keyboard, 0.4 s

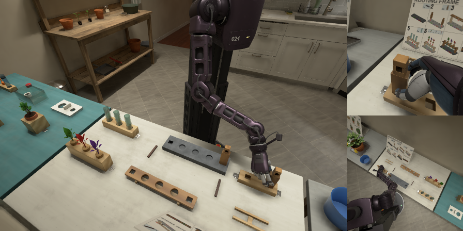R 378 651 366, 51 82 -27, -46 0 -89, 30, tips 13 19 104, 19 61 105, 5 61 105, -9 34 55, -18 32 50. Base. Camera 724, 0 66 75, 100 0 0

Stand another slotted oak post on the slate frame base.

> d3 f5 s2 x3 thumb 0 2 1 index 0 -1 0 middle 0 -1 0
